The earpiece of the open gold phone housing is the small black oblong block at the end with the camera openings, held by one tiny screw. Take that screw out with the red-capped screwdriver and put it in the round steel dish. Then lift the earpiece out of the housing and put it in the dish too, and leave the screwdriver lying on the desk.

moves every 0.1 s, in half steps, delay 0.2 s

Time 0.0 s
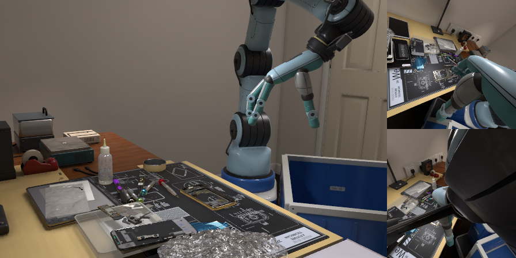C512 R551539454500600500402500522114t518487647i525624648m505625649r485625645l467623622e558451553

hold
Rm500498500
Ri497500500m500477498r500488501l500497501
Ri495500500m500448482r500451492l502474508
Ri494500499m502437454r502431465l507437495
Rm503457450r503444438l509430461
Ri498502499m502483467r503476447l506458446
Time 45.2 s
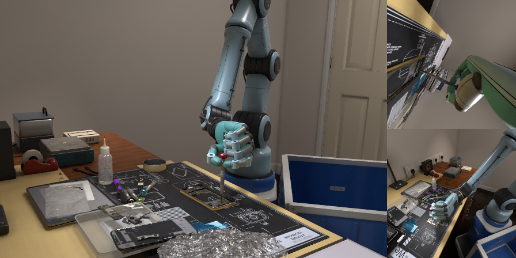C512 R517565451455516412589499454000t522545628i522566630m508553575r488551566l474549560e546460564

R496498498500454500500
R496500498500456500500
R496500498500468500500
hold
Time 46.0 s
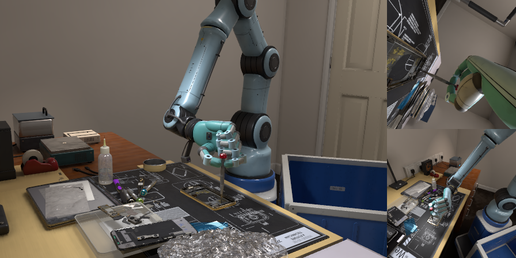C512 R518565451494517402600499494000t522545628i522566630m508553575r488551566l474549560e533462553

R499492499
R499486499500502500500
R494482500500512500500
R490484501500526500500
R483490502500542500500t499504498
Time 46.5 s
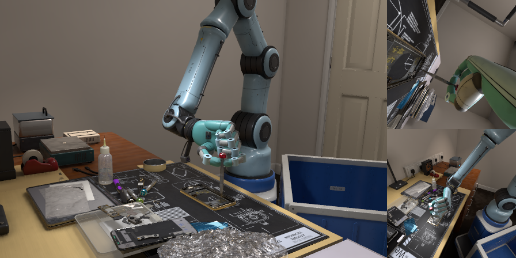C512 R518564451494517402600499494000t522545628i522566630m508553575r488551566l474549560e533461554

R477496505500554500500
R471498507500564500500
R470498509499570501500
R470498512499572501500
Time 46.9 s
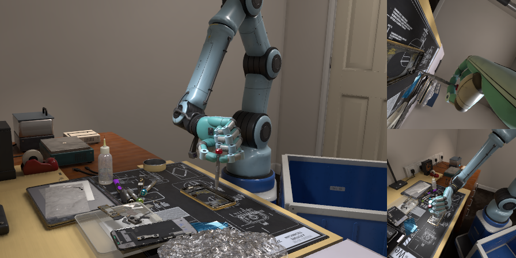C512 R514562451474517405596498473000t521545628i522566630m508553575r488551566l474549560e540460560

R470502512500568500500
R471502510500564500500
R473502509500562500500
R474500508500562500500
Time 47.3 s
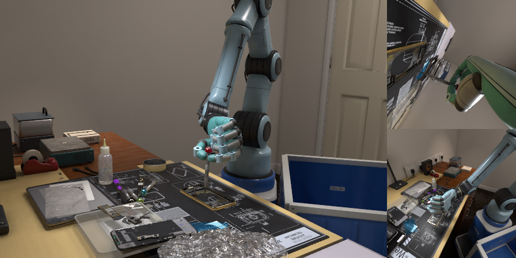C512 R507562453438516423578498437000t521545628i522566630m508553575r488551566l474549560e550460569

R474500508500562500500
R474500508500562500500
R471500507500566500500
R469502507500568500500
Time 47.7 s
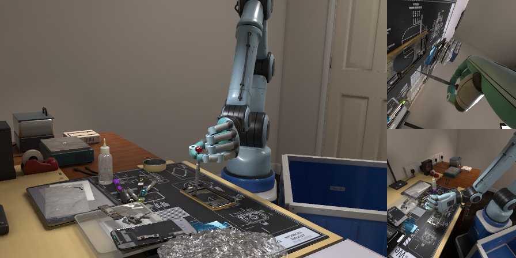C512 R500562456415516450550498413000t521545628i522566630m508553575r488551566l474549560e552461571

R467502506500574500500
R463502507500580500500
R464500506500580500500
R466500504503574500500
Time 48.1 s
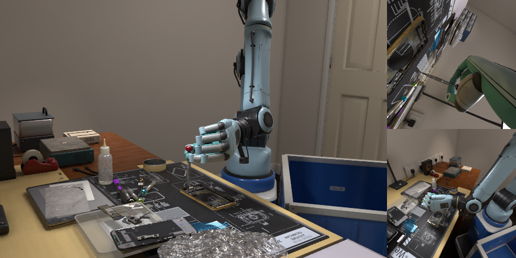C512 R494562458402516487513497401000t521545628i522566630m508553575r488551566l474549560e552461560

R474502505503562500500
R481502504501550501500
R487502504500532500500
R491500503500518500500
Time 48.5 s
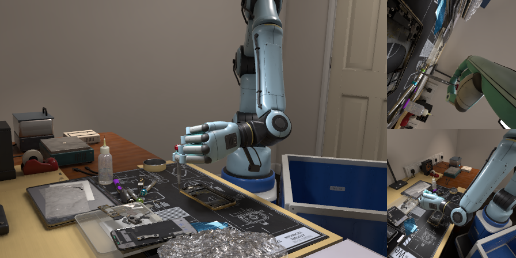C512 R488562461406517530469497405000t521545628i522566630m508553575r488551566l474549560e552463541

hold
R500500500501502501500
hold
hold
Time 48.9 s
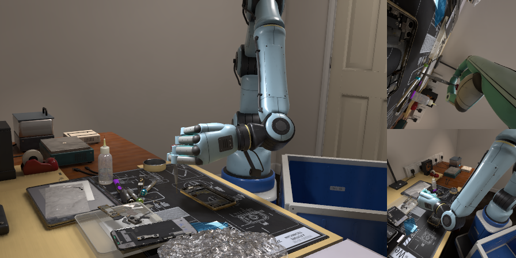C512 R487562463412517543456498410000t521545628i522566630m508553575r488551566l474549560e552465535

hold
R531500493497500503500
R561500484496500504500
R584502479493500504500
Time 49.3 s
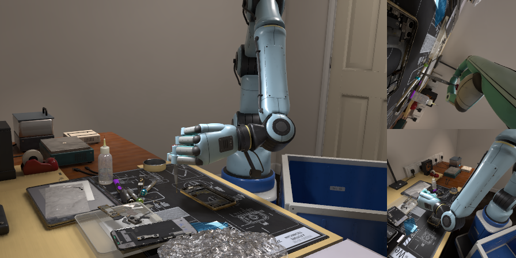C512 R487562463411516543456498410000t521545628i522566630m508553575r488551566l474549560e552465535

R590502479493502504500
R590502479493502504500
R589502478496502504500
R574508477
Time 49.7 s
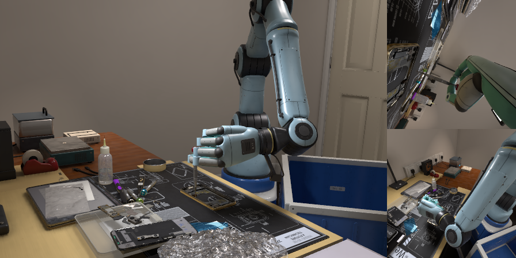C512 R501562459411516543456493411000t521545628i522566630m508553575r488551566l474549560e557467531

R557514482
R533512488
hold
hold
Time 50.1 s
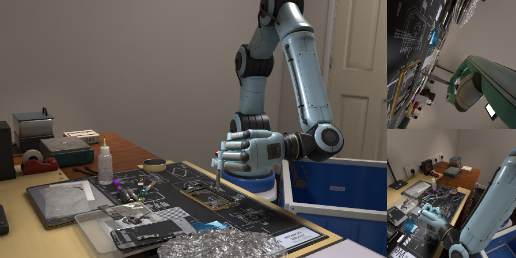C512 R513564455411515543455491411000t521545628i522566630m508553575r488551566l474549560e563469526

hold
hold
R501502501
R503504500t502504499
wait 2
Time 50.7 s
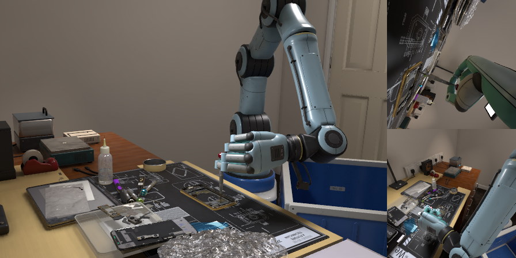C512 R515565455411515543455491411000t521545628i522566630m508553575r488551566l474549560e564470525

hold
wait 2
R500498503501500499500
R501498501506500497500
R501498501509500495500
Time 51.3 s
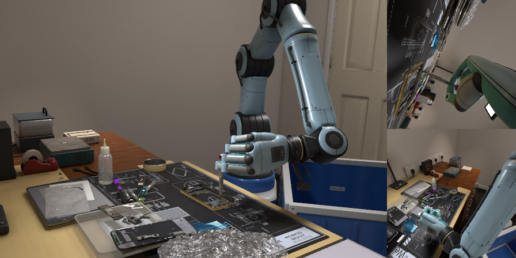C512 R515565455411515543455491411000t522545628i522566630m508553575r488551566l474549560e564470525

R500500500510500493500
hold
hold
hold
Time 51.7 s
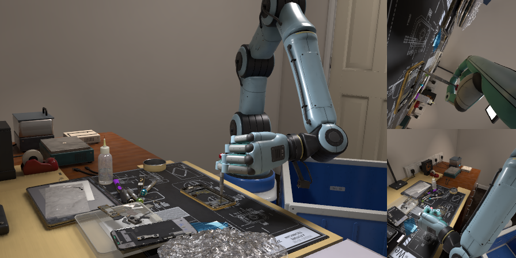C512 R515565455412516544455496411000t522545628i522566630m508553575r488551566l474549560e564469526

Rt500505498
hold
hold
hold
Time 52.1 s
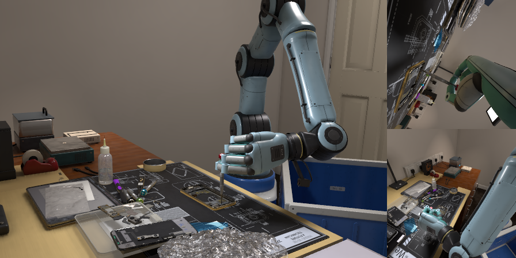C512 R515565455412516544455497411000t522545628i522566630m508553575r488551566l474549560e564469526

hold
R499498501
R497498503
hold
R499500501
hold
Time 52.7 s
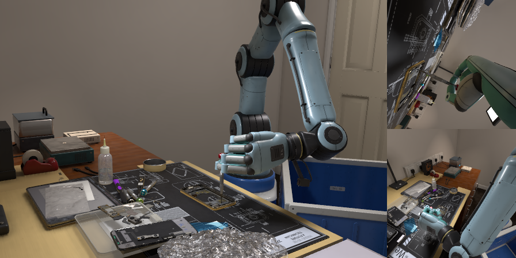C512 R515565456412516544455497411000t521545628i522566630m508553575r488551566l474549560e564469526

hold
hold
R500500497
R499500493
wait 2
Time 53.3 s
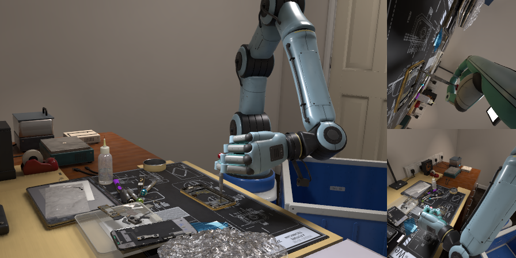C512 R514565455412516544455497411000t521545628i522566630m508553575r488551566l474549560e563469526

R500500500
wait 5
R500498500
R501498501
R503498500
R503500500
R503502500
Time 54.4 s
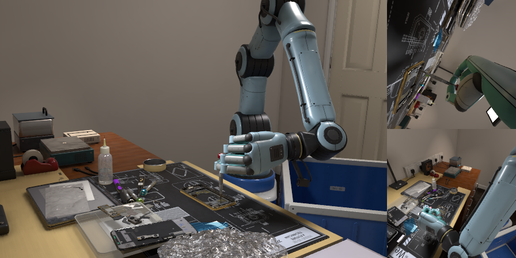C512 R514565455412516544455497411000t521545628i522566630m508553575r488551566l474549560e563469526

hold
hold
hold
hold
hold
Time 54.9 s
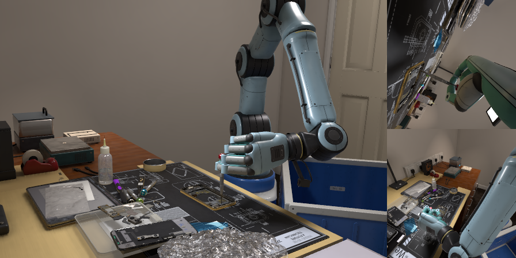C512 R515565455412516544455497411000t521545628i522566630m508553575r488551566l474549560e564469526

hold
R499498501
R499500501
hold
R500502500
R500504500
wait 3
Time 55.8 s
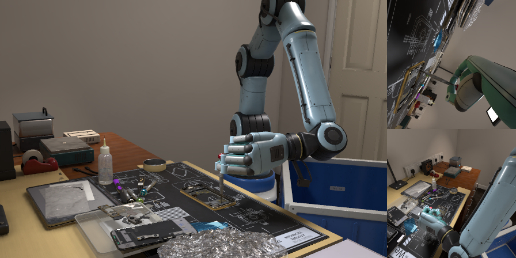C512 R514565455412516544455497411000t521545628i522566630m508553575r488551566l474549560e564469526

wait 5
R500502497
hold
hold
hold
hold
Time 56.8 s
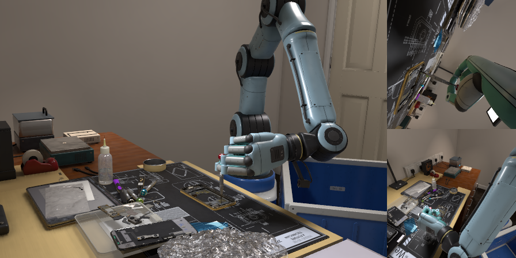C512 R515565455412516544455497411000t521545628i522566630m508553575r488551566l474549560e564469525

hold
R500498503
R500494503
hold
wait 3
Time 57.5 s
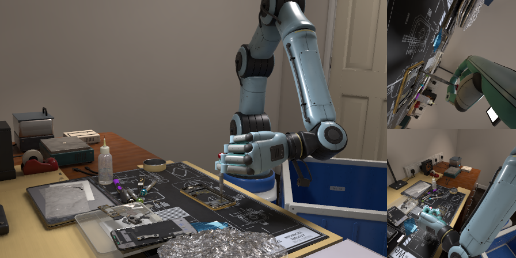C512 R514564455412516544455497411000t521545628i522566630m508553575r488551566l474549560e564469526

hold
hold
hold
R501500499
R501502499
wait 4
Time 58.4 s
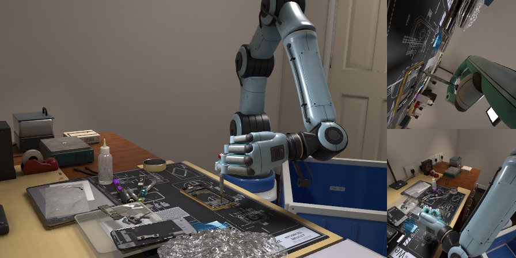C512 R515565455412516544455497411000t521545628i522566630m508553575r488551566l474549560e564469526

hold
R499502501
R499504501
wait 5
R500502503500484500500
R501502504499468501500
R503502506499456501500
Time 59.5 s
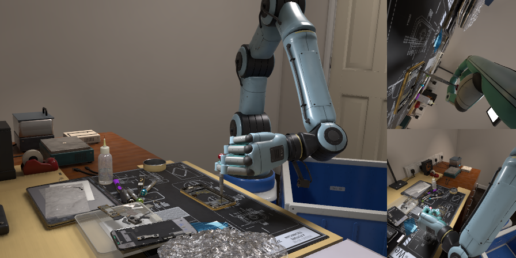C512 R514565455412516544455497411000t521545628i522566630m508553575r488551566l474549560e564469526

R503502506499452501500
R500502506499452499500
R500500506499452499500e476484580
R500500506499452499500
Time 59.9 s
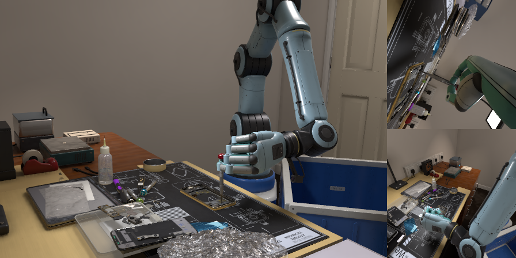C512 R514565454404516524475496403000t521545628i522566630m508553575r488551566l474549560e562466534

R500500503500450500500
R500502503500452500500t502505497
R500502503500452500500
R498500504500452500500
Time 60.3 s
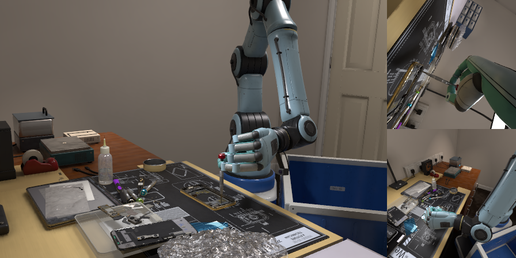C512 R514565454401516495504496400000t521545628i522566630m508553575r488551566l474549560e558463547

R498500504500452500500
R498500504500452500500
R498502504499450499500
R498502504500450500500
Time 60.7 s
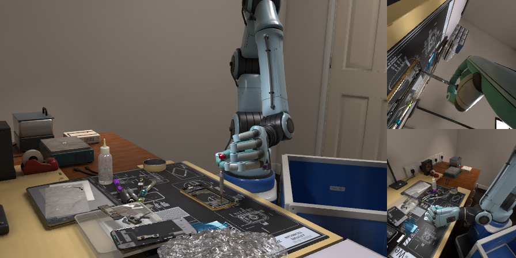C512 R515565453407516468532496405000t521545627i522566630m508553575r488551566l474549560e554462559

R498502504500452500500
R498500504500452500500
R497500503501452499500
R496502501501452499500
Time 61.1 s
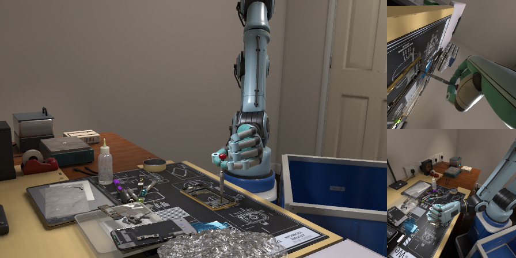C512 R515565452420515442558496419000t521545627i522566630m508553575r488551566l474549560e552462568

R497502503500452500500
R497502503500452500500
R497500503500454500500
R496502498501466499500
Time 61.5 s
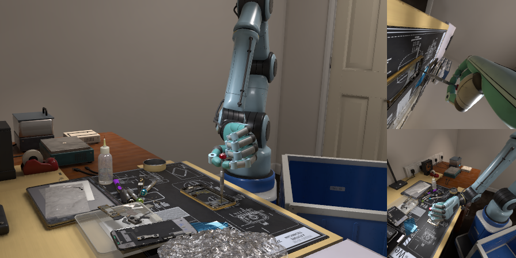C512 R516565451439516422578496438000t521545627i522566630m508553575r488551566l474549560e550462569

hold
hold
hold
hold
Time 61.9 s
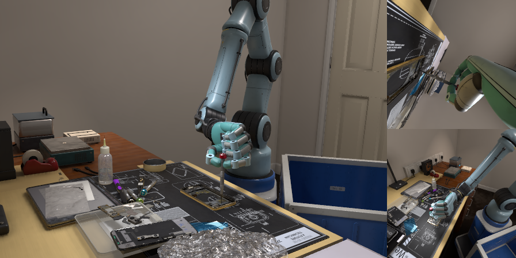C512 R516565451458517411590496456000t521545627i522566630m508553575r488551566l474549560e546462564

R499500501497486500500
R497500503497472500500
R496500501499462499500
R496500498500458500500
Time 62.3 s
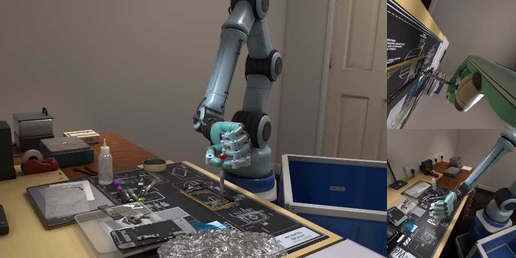C512 R517565451460516410591496458000t521545627i522566630m508553575r488551566l474549560e545462564

R496500498500458500500
R496502498500458500500
R494500500499458499500
R496500498499456499500
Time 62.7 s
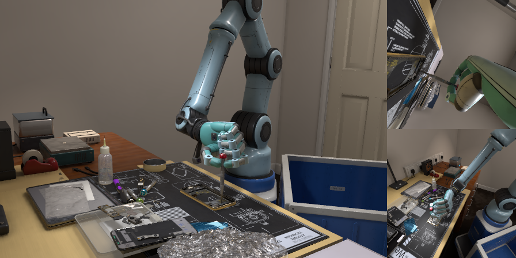C512 R517565451482516403598496481000t521545627i522566630m508553575r488551566l474549560e538463557

R496500498499456499500
R497500497500456500500
R496500498500458500500
R497500497500460500500
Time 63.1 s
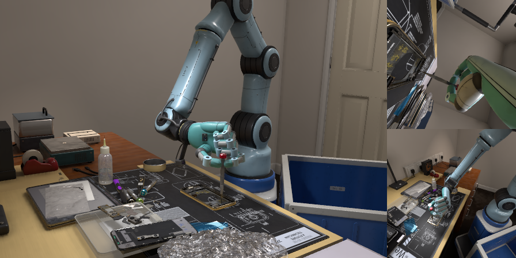C512 R518565451507516402600495507000t521545627i522566630m508553575r488551566l474549560e529465550

R497500497500472500500
hold
hold
hold
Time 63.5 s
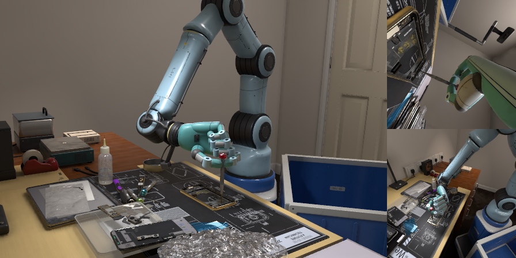C512 R519565451530516406596495529000t521545627i522566630m508553575r488551566l474549560e521468543

R500500500
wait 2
R499492499
R502484493
R515484469
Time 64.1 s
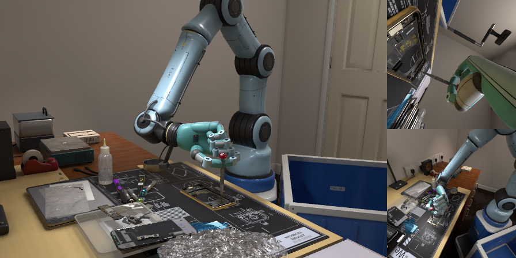C512 R519565451531517407595495531000t521545627i522566630m508553575r488551566l474549560e521468543

R532488440
R548496411
R557498397
R558498395499500499500
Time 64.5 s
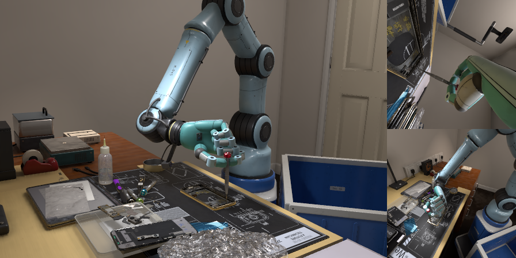C512 R522563445531516407595495531000t522545627i522566630m508553575r488551566l474549560e522468542

R553496404t500504498
R535498435
hold
hold
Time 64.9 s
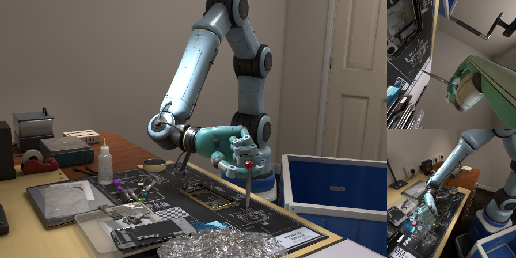C512 R532563427532516407595495531000t522545627i522566630m508553575r488551566l474549560e525470533

hold
hold
R500498506499514501500
R497498511500530500500
R494498520500550500500
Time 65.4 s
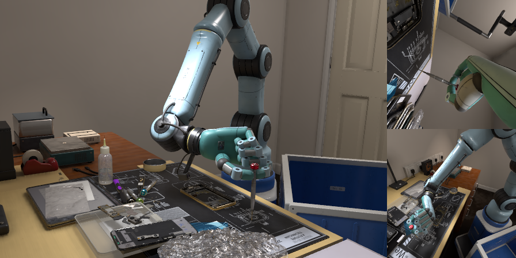C512 R533563425532516406595495531000t521545627i522566630m508553575r488551566l474549560e525471531

R489498526500564500500
R488500531500576500500
R486500535500582500500
R487502534501580501500
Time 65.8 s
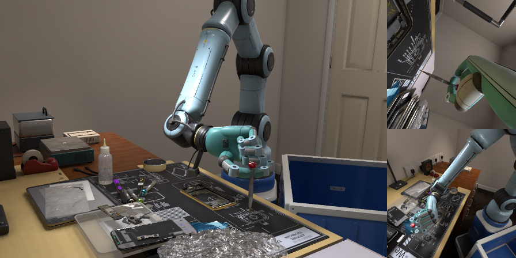C512 R531562427508515402600495507000t521545627i522566630m508553575r488551566l474549560e532467540

R489500532501574501500
R488500528503568500500
R489500526501564499500
R491500525500562500500
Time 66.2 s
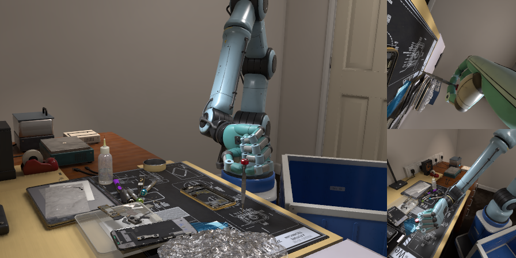C512 R526562433462515409592495461000t521545627i522566630m508553575r488551566l474549560e545463555

R492502524500560500500
R492500521501560501500
R491500519503560500500e516494482
R489500521503564500500e519484450
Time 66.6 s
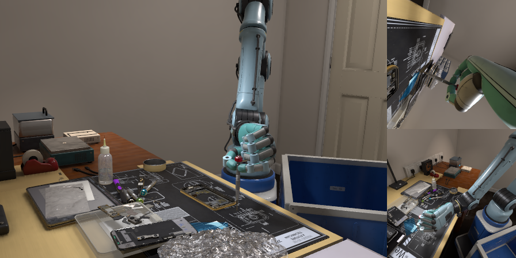C512 R523562438432516429571495430000t521545627i522566630m508553575r488551566l474549560e551463563

R491500522501568501500e524486429
R489500524501572501500e530494418
R486500526501582501500
R483500529501590501500
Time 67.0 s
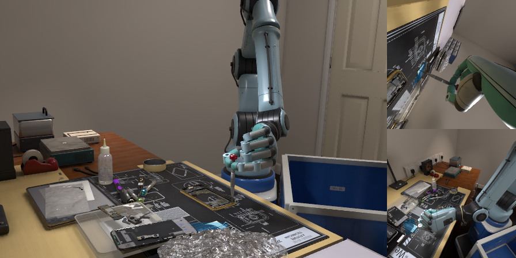C512 R520562443411517458541495409000t521545627i522566630m508553575r488551566l474549560e554461558

R485506531501592501500
R489508529501586501500
R491510522501572501500
R495510515503556503500
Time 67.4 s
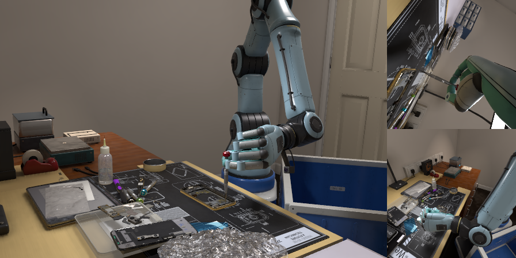C512 R516562450402517506493496400000t521545627i522566630m508553575r488551566l474549560e560463541

R495508510501536501500
R498504504501518501500
hold
hold
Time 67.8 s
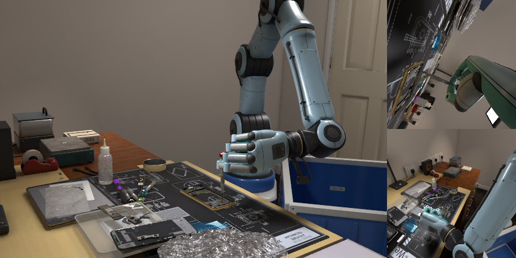C512 R515564455410516541458496409000t521545627i522566630m508553575r488551566l474549560e564468528

hold
R499502499
R497502497
hold
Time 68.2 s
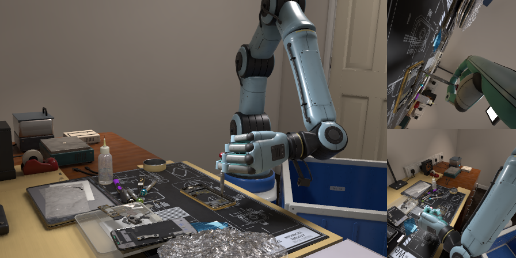C512 R515564455411516543456497410000t521545627i522566630m508553575r488551566l474549560e564468526

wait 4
R499502501
R500504503
R500504503
hold
